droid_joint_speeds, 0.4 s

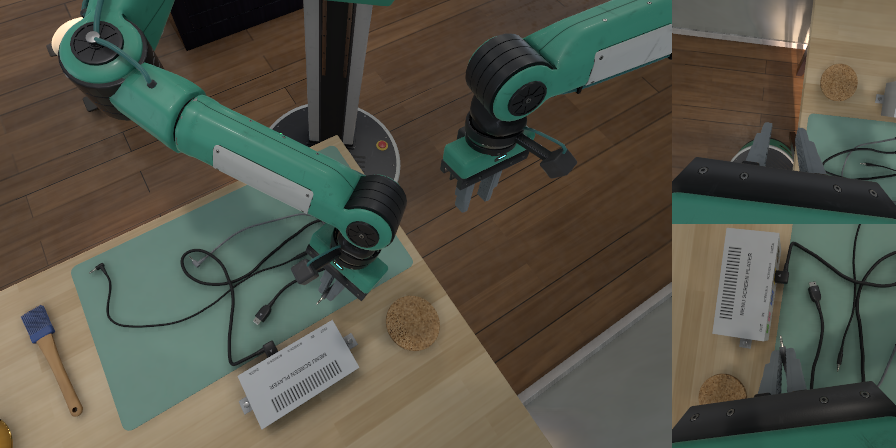R joints 82 2 -93 72 -116 91 -73, 673 51 94, 27 -21 -94, -60 -80 0, 7. L joints 112 50 -115 122 -98 82 -78, 529 260 192, 21 18 -96, 53 -85 -4, 32. Torso joints 678. Camera 808 50 706, -38 0 -93, -9 100 4

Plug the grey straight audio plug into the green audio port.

[0.06, 0.24, -0.05, 0.30, 0.00, -0.32, -0.81, 1.00, 0.00, 0.00, 0.00, 0.00, 0.00, 0.00, 0.00, 0.71, 0.000]
